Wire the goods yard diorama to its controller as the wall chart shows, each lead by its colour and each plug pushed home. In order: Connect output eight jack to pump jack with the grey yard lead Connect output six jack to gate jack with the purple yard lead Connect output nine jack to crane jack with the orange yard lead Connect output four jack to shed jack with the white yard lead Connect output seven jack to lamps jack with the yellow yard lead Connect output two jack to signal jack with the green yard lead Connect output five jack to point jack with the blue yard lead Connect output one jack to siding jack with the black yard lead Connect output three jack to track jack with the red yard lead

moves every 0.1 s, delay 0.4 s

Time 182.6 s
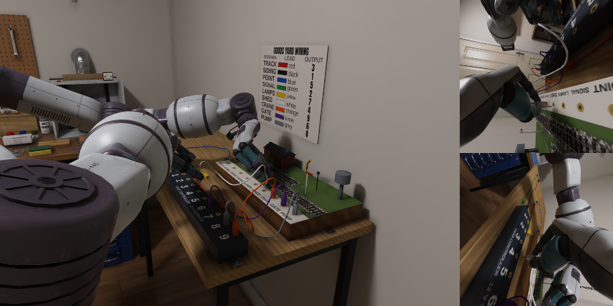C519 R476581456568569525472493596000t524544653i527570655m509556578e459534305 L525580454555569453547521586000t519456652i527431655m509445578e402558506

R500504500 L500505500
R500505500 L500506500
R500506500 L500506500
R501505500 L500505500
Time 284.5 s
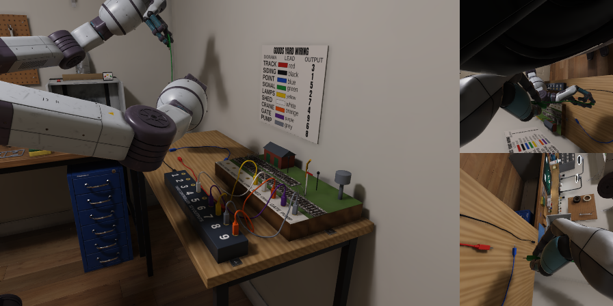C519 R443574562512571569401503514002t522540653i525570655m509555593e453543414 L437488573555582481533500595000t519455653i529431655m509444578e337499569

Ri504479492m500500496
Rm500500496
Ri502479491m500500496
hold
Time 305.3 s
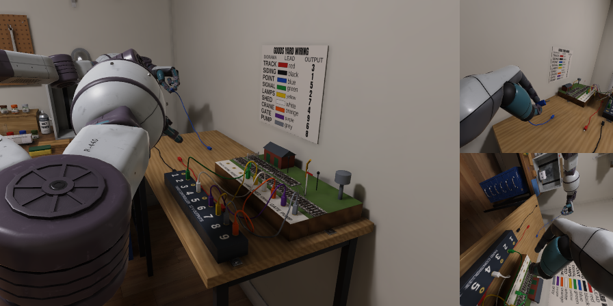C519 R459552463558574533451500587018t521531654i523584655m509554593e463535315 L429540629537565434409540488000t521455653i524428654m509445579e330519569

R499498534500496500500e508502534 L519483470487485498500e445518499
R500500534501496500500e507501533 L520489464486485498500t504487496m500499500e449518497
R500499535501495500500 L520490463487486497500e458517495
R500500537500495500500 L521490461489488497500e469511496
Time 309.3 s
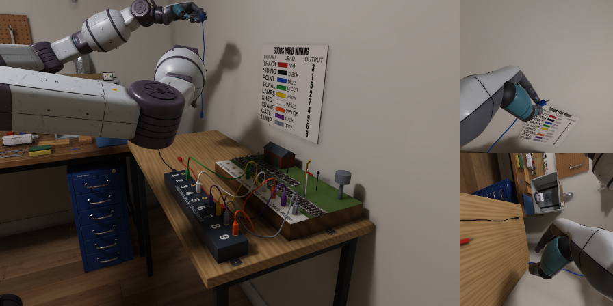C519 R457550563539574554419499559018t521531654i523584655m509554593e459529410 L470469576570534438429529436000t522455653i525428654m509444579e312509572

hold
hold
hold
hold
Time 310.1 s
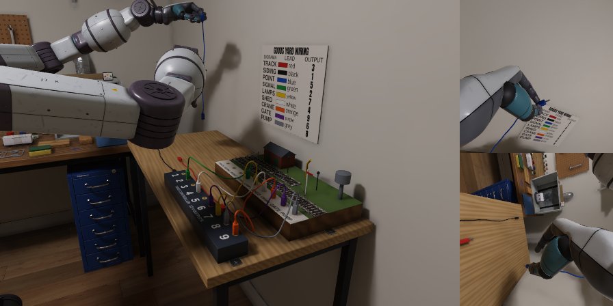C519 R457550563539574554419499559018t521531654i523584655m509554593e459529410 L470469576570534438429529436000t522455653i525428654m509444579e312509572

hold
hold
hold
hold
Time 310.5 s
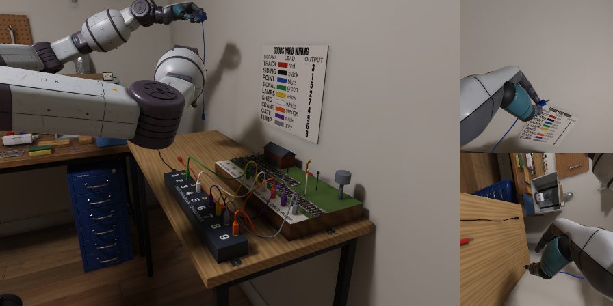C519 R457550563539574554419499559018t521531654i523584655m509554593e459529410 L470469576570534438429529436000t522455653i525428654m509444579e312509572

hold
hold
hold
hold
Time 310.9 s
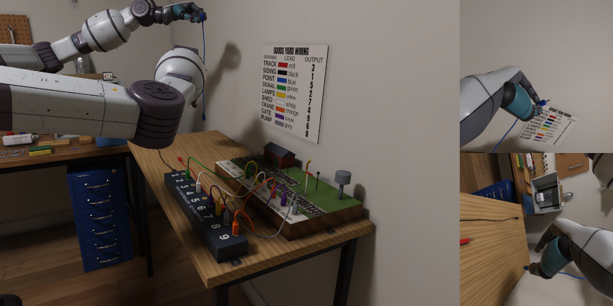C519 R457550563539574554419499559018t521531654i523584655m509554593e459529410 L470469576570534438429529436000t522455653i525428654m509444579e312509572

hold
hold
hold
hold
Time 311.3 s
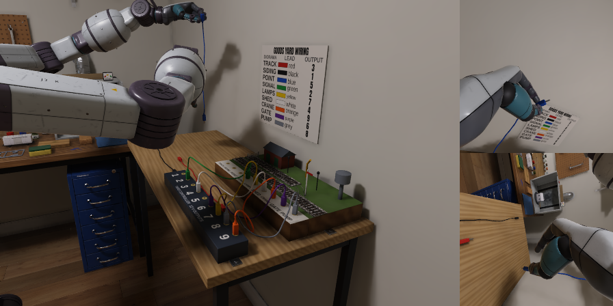C519 R457550563539574554419499559018t521531654i523584655m509554593e459529410 L470469576570534438429529436000t522455653i525428654m509444579e312509572

hold
hold
hold
hold
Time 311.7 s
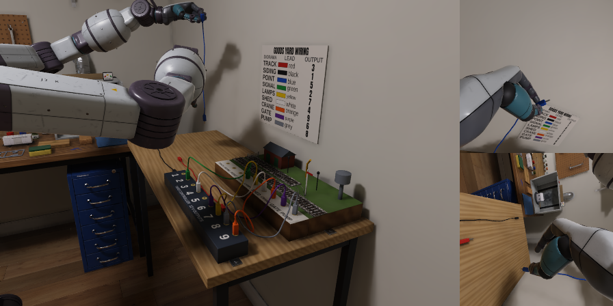C519 R457550563539574554419499559018t521531654i523584655m509554593e459529410 L470469576570534438429529436000t522455653i525428654m509444579e312509572

hold
hold
hold
hold
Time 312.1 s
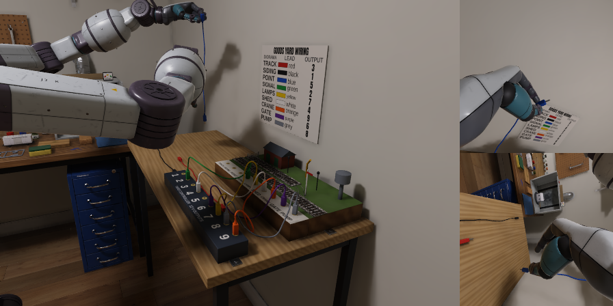C519 R457550563539574554419499559018t521531654i523584655m509554593e459529410 L470469576570534438429529436000t522455653i525428654m509444579e312509572

hold
hold
hold
hold
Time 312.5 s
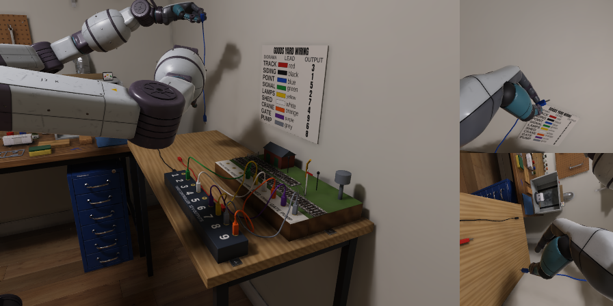C519 R457550563539574554419499559018t521531654i523584655m509554593e459529410 L470469576570534438429529436000t522455653i525428654m509444579e312509572

hold
hold
hold
hold
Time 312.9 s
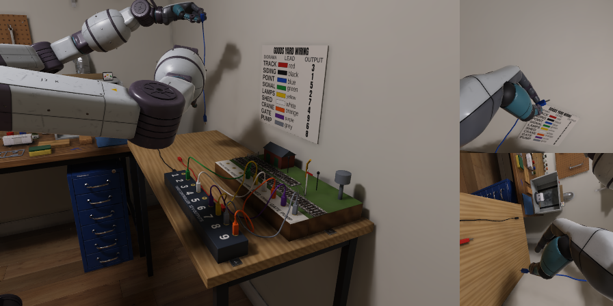C519 R457550563539574554419499559018t521531654i523584655m509554593e459529410 L470469576570534438429529436000t522455653i525428654m509444579e312509572

hold
hold
R505510508502504499500
R510521516504508498500
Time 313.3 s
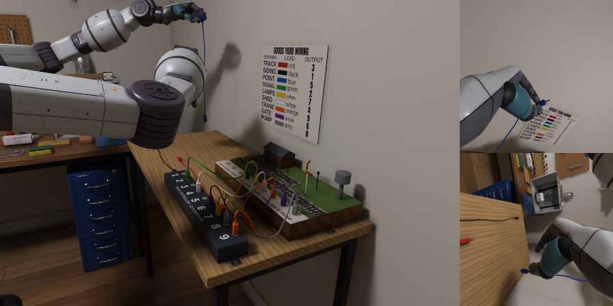C519 R457550563539574554419499559018t521531654i523584655m509554593e459529410 L470469576570534438429529436000t522455653i525428654m509444579e312509572

R513529521505510497500
R515530523506511497500
R515528522506510497500
R514522520506508497500e493503511
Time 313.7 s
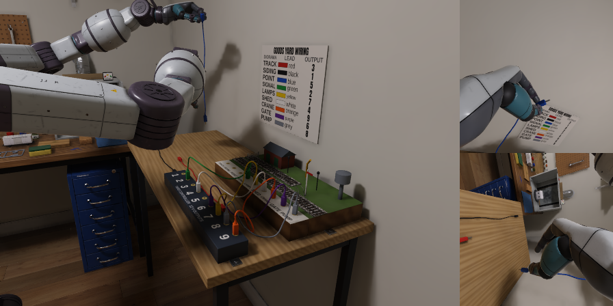C519 R459554566543573554422499563018t521531654i523584655m509554593e458531412 L469469576570535438429529436000t522455653i525428654m509444579e312509572

R514514517504505498500e497489510
R514507514e498482511
R512502511e498484511
R510501508e498488508
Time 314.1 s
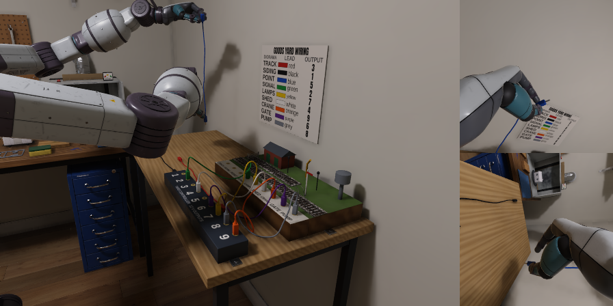C519 R465565575552567553432496573018t521531654i523584655m509554593e454536417 L470469576570534438429529436000t522455653i525428654m509444579e312509572

R506500505
hold
hold
hold
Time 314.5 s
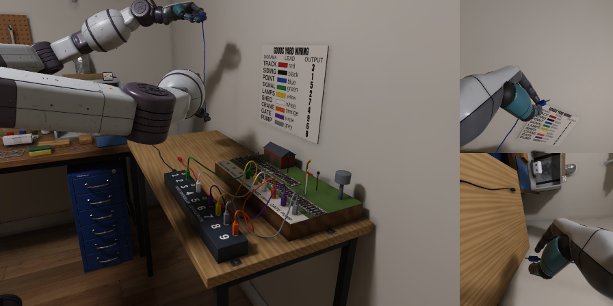C519 R470567580554566553433496574018t521531654i523584655m509554593e453529421 L470469576570534438429529436000t522455653i525428654m509444579e312509572

hold
R501501499t500505500i500495500e502496499
R502501499t501505499i501496499e503493499
R502500499t501512497i502489497m500500497
Rt500503500i500498500m500501500
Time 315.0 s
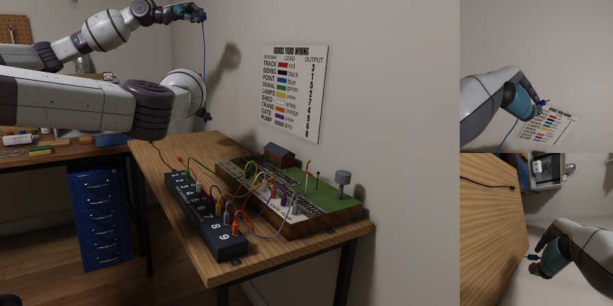C519 R471567581554566553433495574018t521531654i523584655m509554593e452529422 L470469576570534438429529436000t522455653i525428654m509444579e312509572

Rt500502501i500499501
R500500500i499501501
Rt500503500i501496500
Rt500505500
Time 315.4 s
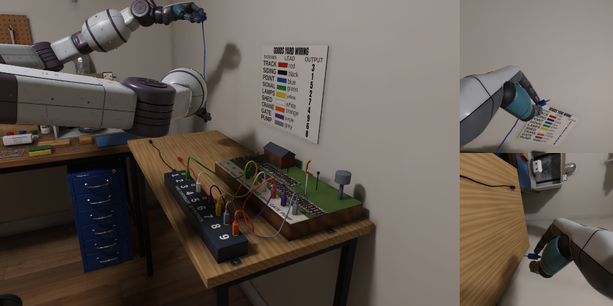C519 R472567580554566553433495574005t522540652i524576653m509554591e453527421 L470469576570534438429529436000t522455653i525428654m509444579e312509572

Rt500506500i501496501
Ri500496500
Rt500505500i500496500
Rt500504498i500495498
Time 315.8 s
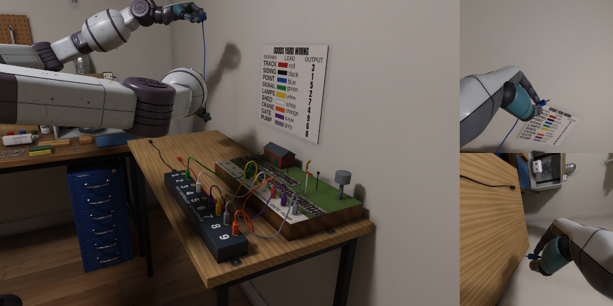C519 R472567580554566553433495574004t522541653i524575655m509555593e453527421 L470469576570534438429529436000t522455653i525428654m509444579e312509572

Rt501513496i502488496m500499497
Rt502520492i503480492m500499496
Rt503522492i504479492
Rm500500496
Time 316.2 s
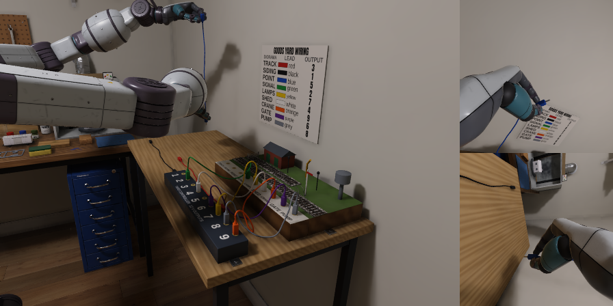C519 R472567580554566553433495574000t521544654i524573655m509555593e453527421 L470469576570534438429529436000t522455653i525428654m509444579e312509572

Rm500500496
Ri503479492m500500496
Rm500500496
hold
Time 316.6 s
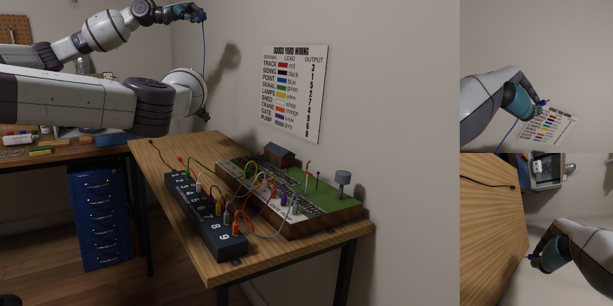C519 R472567580554566553433495574000t521546653i525572655m509554589e453527421 L470469576570534438429529436000t522455653i525428654m509444579e312509572

R499498499m500500496 L499501501501500500500t502485496i502515495
R495493494499499500500e506488494 L494509506506503496500t503480494i503519493
R492487488498498501500m500501497e511477489 L488517511512505493500t503479493i503520492
R490483485497498502500e512478486 L485522514515507491500
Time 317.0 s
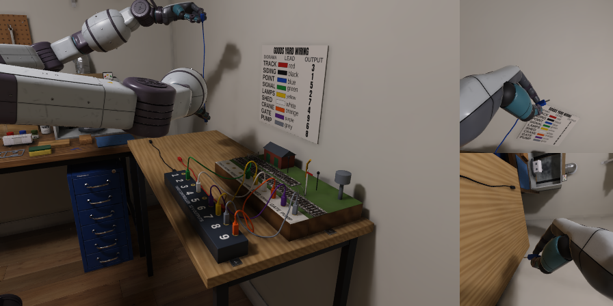C519 R472567580554566553433495574000t521546653i525572655m509554583e453527421 L470469576570534438429529436000t522455653i525428654m509444579e312509572

R489483484497498502500e511484487 L484522514515507491500i504521492
R488484484497497502500m500501498 L485523514515507491500
R490483484497497502500 L485522515515507491500
R489483485497497502500 L485523514515508491500
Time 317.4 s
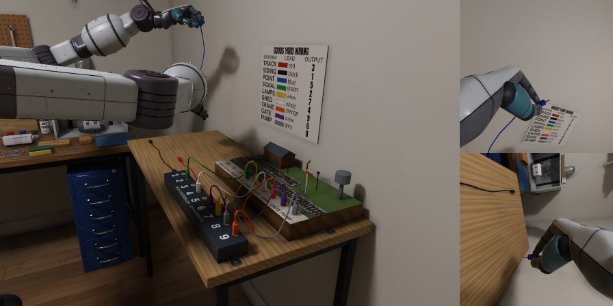C519 R469562576552567552432496573000t521546653i525572655m509555580e457520417 L465475580569538439428544446000t521454653i524428654m509444579e310515571

R489483484497498502500 L485523514515508491500
R489483485497498502500 L485523513515508492500e505519496
R489483485497497502500 L485523513515508492500e505516496
R489483484497497503500 L485522513515508491500e507516496
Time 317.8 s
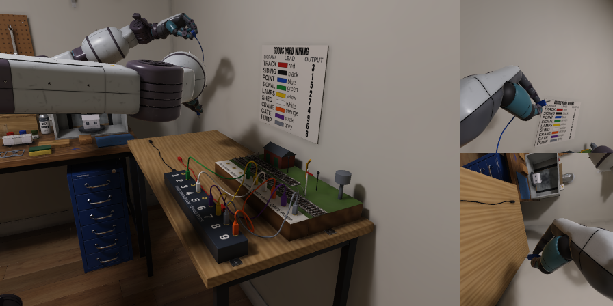C519 R464555569549570552429498570000t521546653i525572655m509556578e461516412 L459485586569544442431563465000t521454653i526429654m509444579e309525570

R489483484497497503500t505521492 L485524513515508491500
R490483485497497502500 L486525511515508492500
R489482486497497502500 L487525509515507492500e513517495
R489481487497498502500 L487526508515507492500e515520493
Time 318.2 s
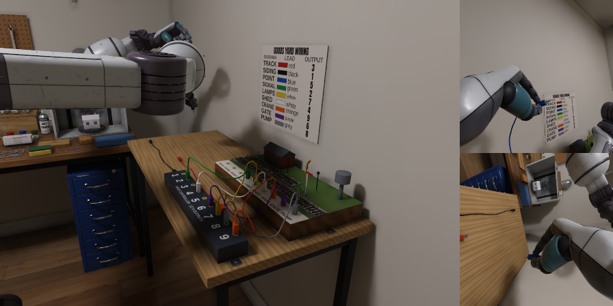C519 R459548563545573551426498568000t521546653i525572655m509556578e464511407 L452494592569548445437577488000t521454653i526429654m509444579e310533568

R489481487497498502500 L487527507515508492500e514516494
R490481488497497502500 L488529505516508492500e511511496
R490480489497497502500 L490529502516507491500t505480493e508510496
R490478491497498502500 L491530499515507491500e506511495
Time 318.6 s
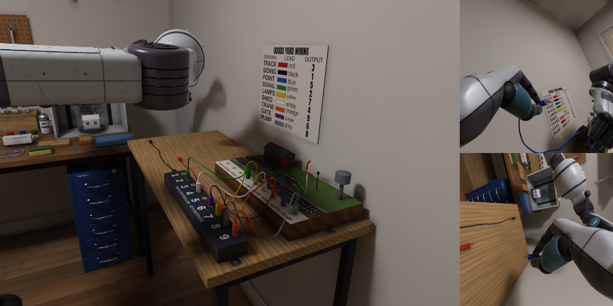C519 R454541556541576550424499565000t521546653i525572655m509556578e465507403 L446505596570551450447584512000t521454653i526429654m509444579e314541566

R490478492497498502500 L492530497514507490500e506511496
R491478493497497502500 L493531495514507490500
R492476495497497502500 L495530493514507490500
R493476497497497502500e497484506 L496530490515507490500
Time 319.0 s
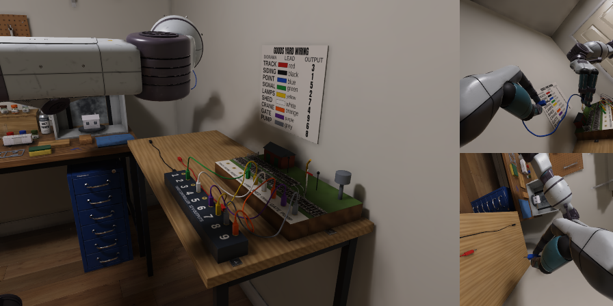C519 R450532552537579548422499562000t521546653i525572655m509556578e466502401 L441517597573552455461585536000t522455653i526429654m509444579e317546564

R493476499497498502500 L498530488515507490500
R494475501497498502500 L499528486514507491500
R495476503497497502500 L500528484514507491500
R496476506497497501500 L501527483515507490500e501511495
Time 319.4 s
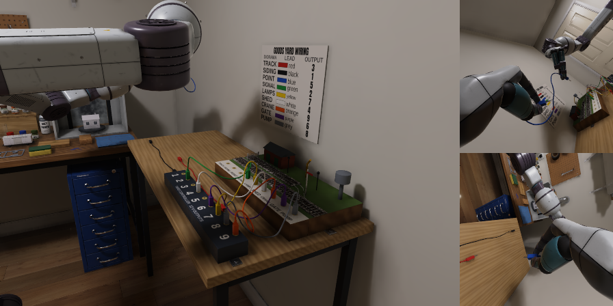C519 R446523549533582546419500559000t521546653i525572655m509556578e466497402 L439530595577550460478579557000t522455653i526429654m509444579e318552561

R497475508497498501500 L502527483515507490500e500510495
R497476509497498502500 L502526483514507490500e501510495
R498476510498498502500 L502526483514506490500
R499477510498498501500e489484516 L502526482514506490500
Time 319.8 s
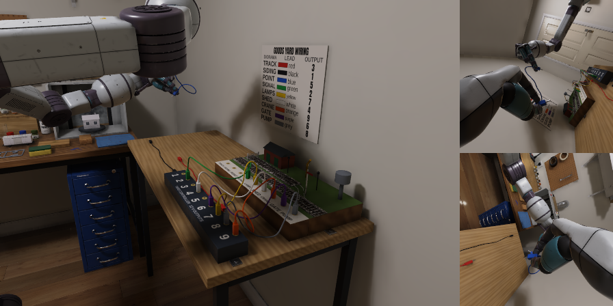C519 R444512550530585544417500556000t521546653i525572655m509556578e463491407 L439542589580547463495567574000t522455653i526429654m509444579e319558559

R499477510497498501500e487481518 L502525482514507490500e500511493
R499476510497498501500t506520493e485478517 L502526482514507490500e500509493
R497475511498497502500e484472515 L503523483514506489500e499507493
R498479509498498502500e485473513 L502528482514506491500
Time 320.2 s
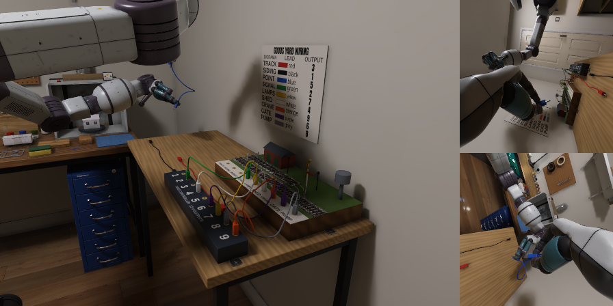C519 R442502554526587542415500553000t521546653i525572655m509556578e459485414 L441553581584542465512549586000t522455653i526429654m509444579e319563556

R499479508498498501500e484473513 L502522485512505492500t504484495i502516494
R500487505e489483509 L501513491507503495500t501495498i500505498
Lt500501500i500499500
L501497501501501500500
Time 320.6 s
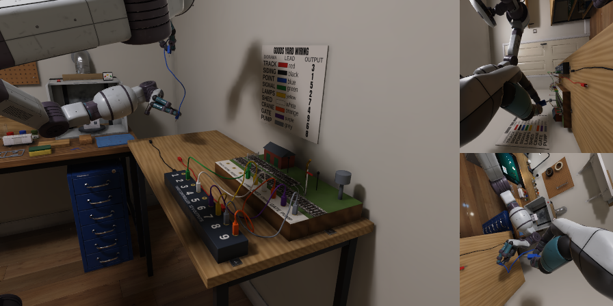C519 R442492558522589539413500550000t522546653i525572655m509556578e452475421 L442564574587536465526527593000t522455653i526429654m509444579e318567553

Li500499500
Lt500501500
Lt500503500i500498500
Lt500509500i499493500m500501504
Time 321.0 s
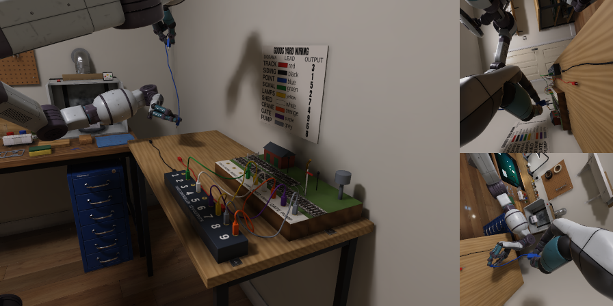C519 R441489560522590538413500549000t522546653i525572655m509556578e449470423 L442567572587534465530519593001t522457653i526427655m509444579e318569552

Lt500512500i498488500m500502508
Lt500509500i498491500m500502509
R500500500 Li498496500m500501509
hold
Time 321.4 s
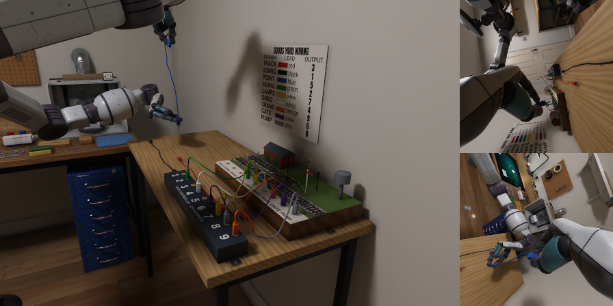C519 R441489559522590538413500549000t523546653i525572655m509556578e449471423 L442567571587535465530519593005t522460653i525424655m509444579e318569552

L498500500m499499504
L493498503504500504500
L488495505508501509500
L485490506511502512500m500500501
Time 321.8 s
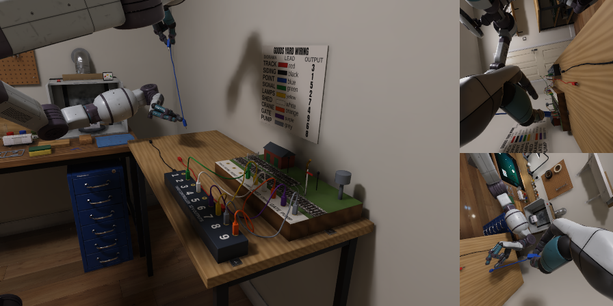C519 R442489559522590538413500549000t523546653i525572655m509556578e449471423 L442567571587535465530519593017t522468653i523416655m509446590e318569552

L486489504511503514500
L491484502512503514500
L494482501512503515500
L496480500512503515500
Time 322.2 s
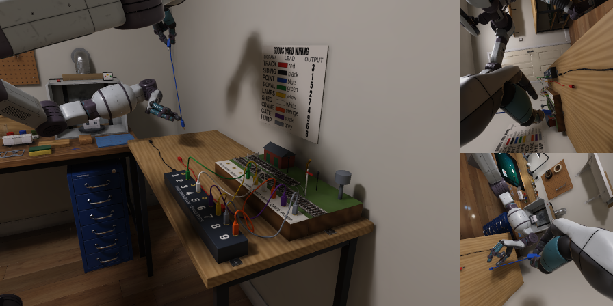C519 R441489560522590538413500549000t523546653i525572655m509556578e449471423 L438566573582547468529514595018t522469653i523416655m508445592e315563556

L497480499511502513500
L499487499507501508500e507483507
hold
hold
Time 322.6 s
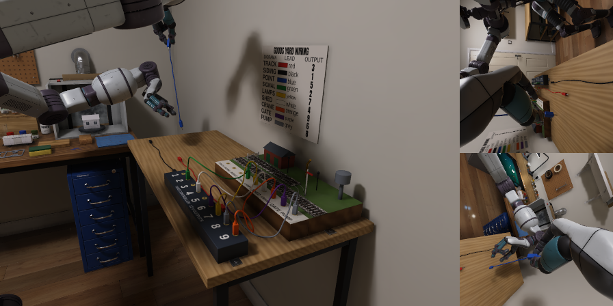C519 R442489559522590538413500549000t523546653i525572655m509556578e449471423 L434559574569568475531504595017t522469653i523416655m508446593e317552561

L500501500500500500500
hold
hold
hold
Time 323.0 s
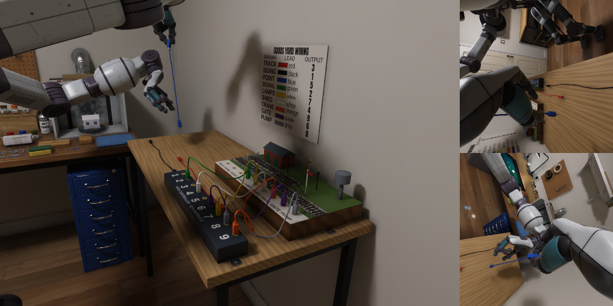C519 R441489559522590538413500549000t523546653i525572655m509556578e449471423 L433556574563574479532500595017t522469653i523416655m508446593e319548563

hold
hold
hold
hold
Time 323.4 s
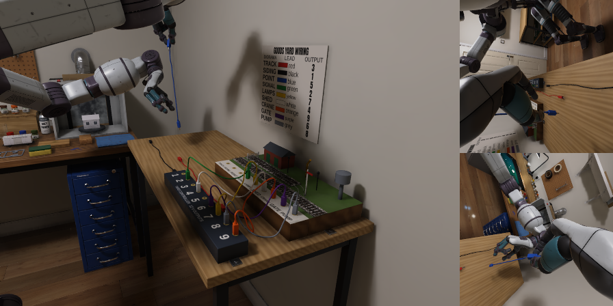C519 R441489559522590538413500549000t523546653i525572655m509556578e449471423 L433556574563574479532500595017t522469653i523416655m508446593e319548563

hold
hold
hold
hold
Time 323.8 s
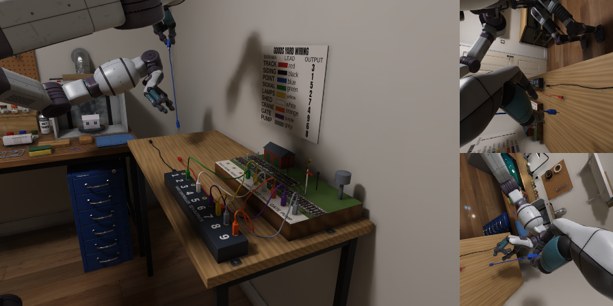C519 R441489559522590538413500549000t523546653i525572655m509556578e449471423 L433557574563574479532500595017t522469653i523416655m508446593e319548563

hold
hold
hold
hold
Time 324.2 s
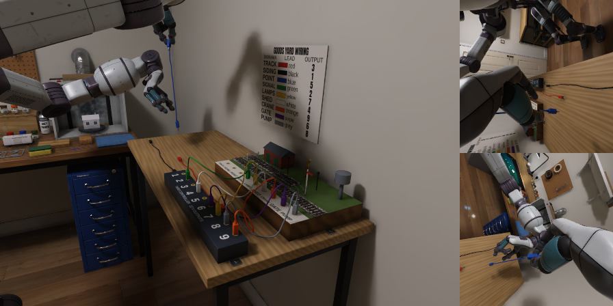C519 R441489559522590538413500549000t523546653i525572655m509556578e449471423 L433557574563574479532500595017t522469653i523416655m508446593e319548563

hold
Rt503521492
hold
hold
